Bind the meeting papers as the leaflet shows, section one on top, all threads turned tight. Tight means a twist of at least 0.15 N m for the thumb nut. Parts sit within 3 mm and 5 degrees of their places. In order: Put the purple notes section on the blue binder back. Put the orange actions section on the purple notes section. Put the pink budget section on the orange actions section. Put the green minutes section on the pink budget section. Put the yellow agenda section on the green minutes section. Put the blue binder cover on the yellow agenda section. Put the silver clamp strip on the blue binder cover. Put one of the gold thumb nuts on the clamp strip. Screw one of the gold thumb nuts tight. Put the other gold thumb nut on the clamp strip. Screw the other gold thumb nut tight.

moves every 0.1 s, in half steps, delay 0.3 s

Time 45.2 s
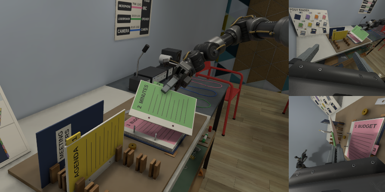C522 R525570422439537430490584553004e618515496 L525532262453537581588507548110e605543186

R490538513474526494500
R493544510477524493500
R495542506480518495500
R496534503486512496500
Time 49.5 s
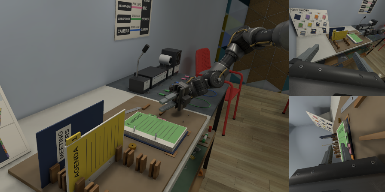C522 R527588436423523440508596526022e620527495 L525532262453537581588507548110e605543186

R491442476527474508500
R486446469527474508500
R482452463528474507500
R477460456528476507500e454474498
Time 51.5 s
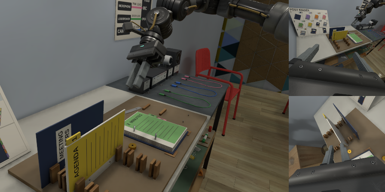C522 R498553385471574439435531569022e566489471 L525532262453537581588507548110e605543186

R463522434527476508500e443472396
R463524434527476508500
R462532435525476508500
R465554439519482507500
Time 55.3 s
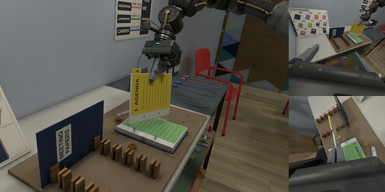C522 R513555409473579445427521565004e583485482 L525532262453537581588507548110e605544186

R516512523473524492500
R512514521473524492500e546534520
R511516519473524492500e543534516
R510518516472526493500e542532513
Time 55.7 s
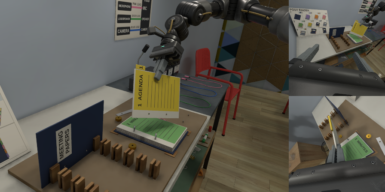C522 R517557416466568435441538571004e596494490 L525532262453537581588507548110e605544186

R509520513470526493500e541534513
R506522512472524493500e533538509
R504524511473524492500e530538507
R503522508472524493500e526530506
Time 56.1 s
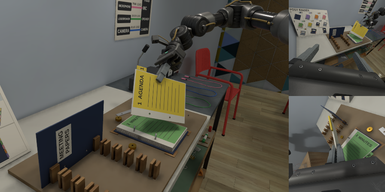C522 R519560420458557430457555571004e605502494 L525532262453537581588507548110e605543186

R503524508472524493500
R503524508472526493500
R503526508473526492500
R504526506473524492500
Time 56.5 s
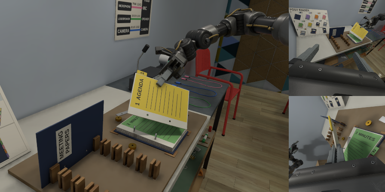C522 R520565422448545428472571564004e611509495 L525532262453537581588507548110e605543186

R503526508472524493500
R503528508472524493500
R503530508472524493500
R501532507473524492500
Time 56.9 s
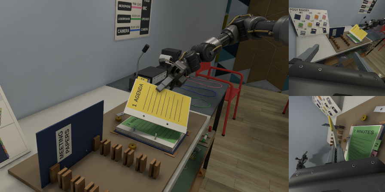C522 R521570424437535430488584553004e615514496 L525532262453537581588507548110e605543186

R501538507473526492500
R501544507472524493500
R502544505477520493500
R500538504484516497500
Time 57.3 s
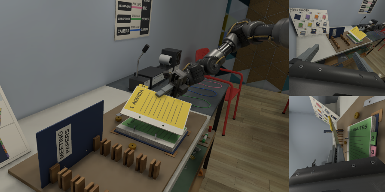C522 R521576426427525436501593536004e616520495 L525532262453537581588507548110e605543186

R499524502490510498500
R500512500
Re492500498
hold
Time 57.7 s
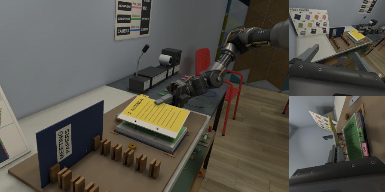C522 R521585427419519444509598520004e613528493 L525532262453537581588507548110e605543186

hold
hold
hold
R501504498
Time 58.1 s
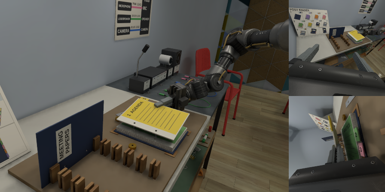C522 R521587427418518445510598518004e612529493 L525532262453537581588507548110e605543186

R503510499
R502512501499500502500
R502512501
R500510500
R500512500
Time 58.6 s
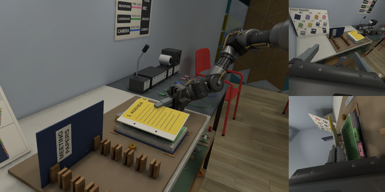C522 R521588427418518445510598518004e612530493 L525532262453537581588507548110e605543186

R500512500
R500510500
R500510500
R500510500
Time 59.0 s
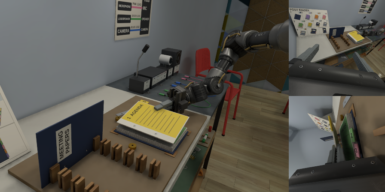C522 R521590427418518445509598517004e611532492 L525532262453537581588507548110e605543186

R500510500
R500506500
hold
hold
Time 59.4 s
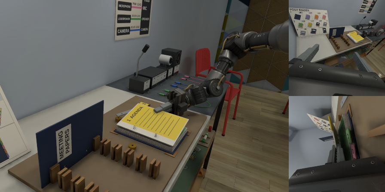C522 R521592427418517445509598517004e610533492 L525532262453537581588507548110e605543186

R500500500500500500521
hold
hold
hold
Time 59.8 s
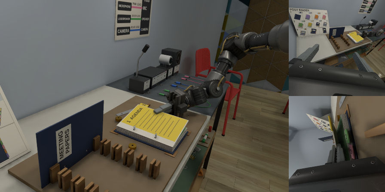C522 R521593427418517445509598517004e610534491 L525532262453537581588507548110e605543186

hold
R507498512
R517496530
R525494545
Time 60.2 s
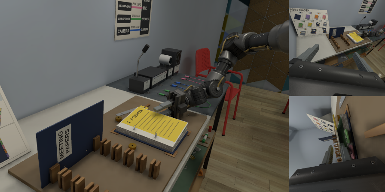C522 R521593427418517445509598517025e609534491 L525532262453537581588507548110e605543186

R530490549502498501497
R520476536510492502500
R507456512518484504500
R498442495523478507500
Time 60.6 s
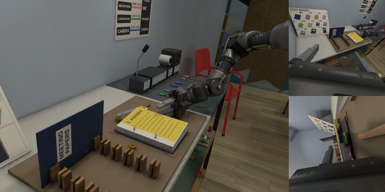C522 R525593434418518445509598517025e614532493 L525532262453537581588507548110e605543186

R497436488527476508500
R492436483527476508500
R489440481528476507500e505462504
R482444478528474507500e488462503
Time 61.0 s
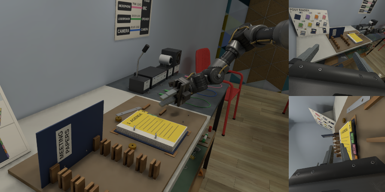C522 R526583436424522439503595531022e621524495 L525532262453537581588507548110e605543186

R473450472527474508500
R465456466527476508500
R457462460528476507500
R449466454530476507500
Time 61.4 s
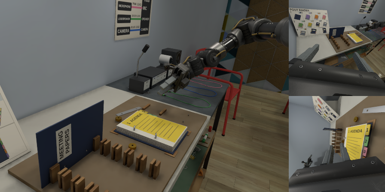C522 R524571432434531431490587549022e622516496 L525532262453537581588507548110e605543186

R444472451529476509500
R438474449527476508500
R439476447528476507500
R439476447528476507500
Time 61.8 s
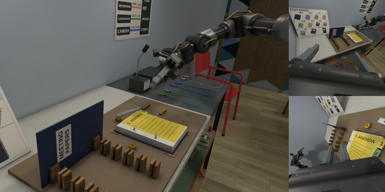C522 R514563423445542428475574562022e610510495 L525532262453537581588507548110e605543186

R439476447529476509500e406452455
R438474449529476509500e408448447
R438474449529476509500e411444440
R441480448528476507500
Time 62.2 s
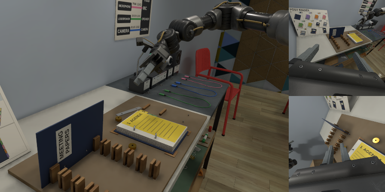C522 R501558412455553429460559570022e591503489 L525532262453537581588507548110e605543186

R443484447528476507500
R446490446527476508500
R450494443529476509500
R453502440529476509500
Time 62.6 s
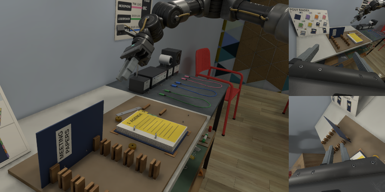C522 R489554401464565433444542571022e572492477 L525532262453537581588507548110e605543186

R457510437529476509500
R461516437527476508500
R461518437527478508500
R462522435529478509500
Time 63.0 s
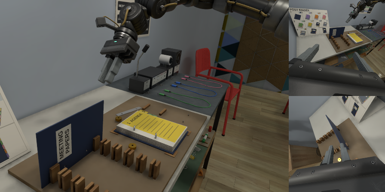C522 R479553390470574441431526568022e557484459 L525532262453537581588507548110e605543186

R463524434529476509500
R464544436523480507500
R466566442517486506500
R476572458510492502500
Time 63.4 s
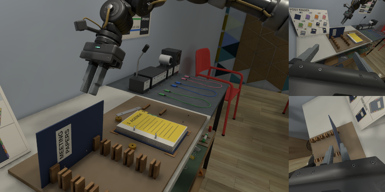C522 R470558375475585453418507556022e545481438 L525532262453537581588507548110e605543186

R484560473
R493536488
R499514497
hold
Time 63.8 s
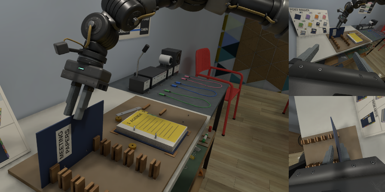C522 R464570364477589460412499548022e538487419 L525533262453537581588506548110e605543186

hold
hold
R500500500499500502478
hold
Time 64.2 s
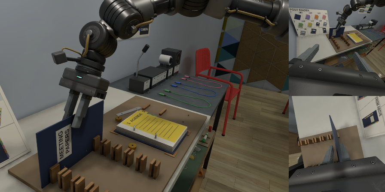C522 R464573363476589460413498549022e536490416 L525532262453537581588507548110e605543186

R500500500500500500500
hold
R502492501
R504470506
R510446516
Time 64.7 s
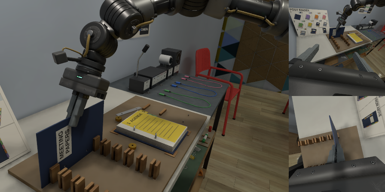C522 R464573363476588460413498549003e536490417 L525532262453537581588507548110e605543186

R522432537
R534432563e533436560
R546452584
R552474596
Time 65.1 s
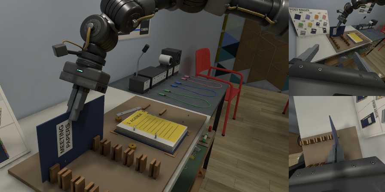C522 R464568365476589460413498549003e538486419 L525533262453537581588506548110e605543186

R555486599e548486600
R555488599e551494597
R558488598498502499500e557492594
R561490595495506497500
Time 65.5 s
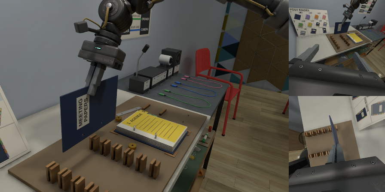C522 R473558380475588460413498549003e546475435 L525532262454537581588507548110e605543186

R563492587486512496500
R563496577479518492500
R558500561473522492500
R553500547471524491500
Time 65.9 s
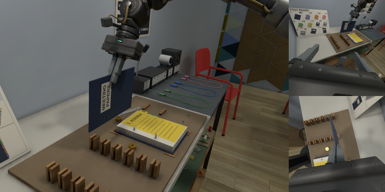C522 R485555400475588459414499551003e558474455 L525532262454537581588507548110e605543186

R546500538473524492500
R544500534473524492500
R541502530473524492500
R538506527470524493500
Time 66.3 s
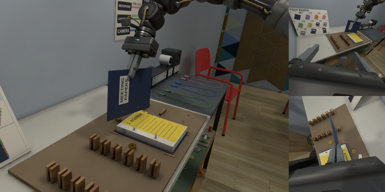C522 R497555414473581448423513562003e573480473 L525532262454537581588507548110e605543186

R534510523472524493500
R531512519473524492500
R526512515473524492500
R523516511470524493500
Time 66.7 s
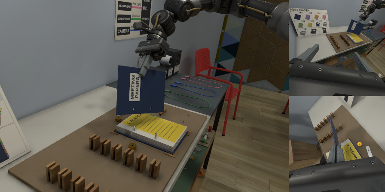C522 R505555420467571438436531570003e587488485 L525532262453537581588507548110e605543186

R520518509472524493500e544536519
R518520509472524493500
R517520506472524493500
R516524503471524491500
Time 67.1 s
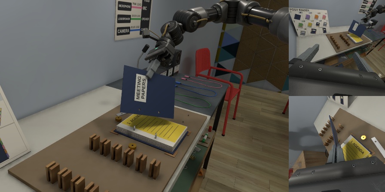C522 R511558423459560432451549572003e598498491 L525532262453537581588507548110e605543186

R514524502473524492500
R513524502472524493500
R513524502472526493500
R513524502470526493500
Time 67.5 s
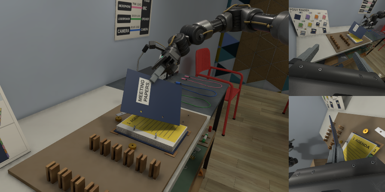C522 R514563425450549429466565568003e606505494 L525532262453537581588507548110e605543186

R513524502472524493500
R512528503473524492500
R511528501473524492500
R511530501472524493500
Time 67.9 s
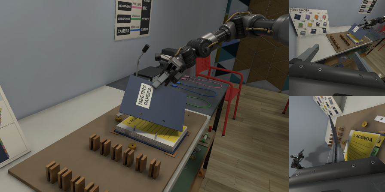C522 R517568425439537430482579558003e612512495 L525532262453537581588507548110e605543186

R510530502472524493500
R510534502472524493500
R507540503472524493500e487534494
R507546503475522492500
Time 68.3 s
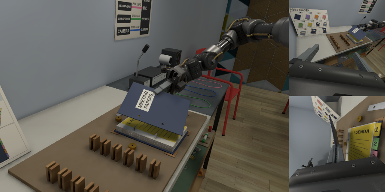C522 R519574426429528435496590543003e614518495 L525532262453537581588507548110e605543186

R503542504478518494500
R501534503486512496500
R500518500494506499500
hold
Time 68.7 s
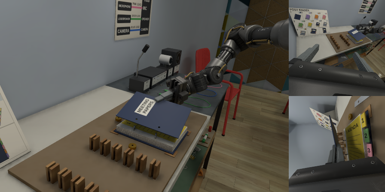C522 R521582427420520444507597525003e613525494 L525532262453537581588507548110e605543186

hold
hold
hold
R500500500
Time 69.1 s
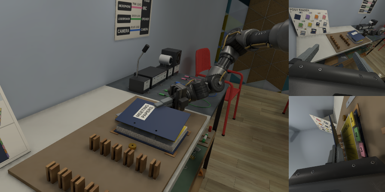C522 R521587427417518447510598518003e611530493 L525532262453537581588507548110e605543186

R500504500
R501510498
R501512498
R501512498
R500510500
R502510501
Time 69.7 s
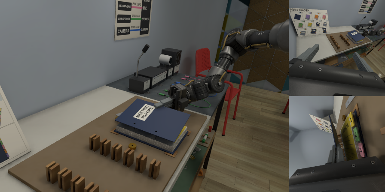C522 R521588427417518447509598518003e611530493 L525532262453537581588507548110e605543186

R500512500
R500512500
R500510500498500499500
R500506500
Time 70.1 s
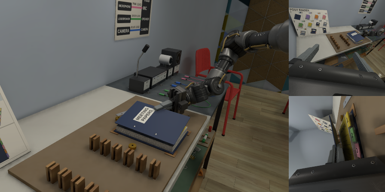C522 R521590427417518447509598518003e610532492 L525532262453537581588507548110e605543186

R500502500
hold
hold
R500500500500500500523
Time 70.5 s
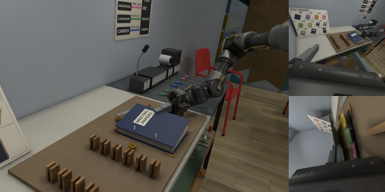C522 R521592427417518447510598517003e609533492 L525532262453537581588507548110e605543186

hold
hold
hold
hold
hold
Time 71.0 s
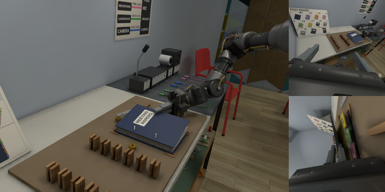C522 R521592427417518447510598517016e609533492 L525532262453537581588507548110e605543186

R505498509
R515496525
R523494540
R528494549502500501500
R524486542508494502504
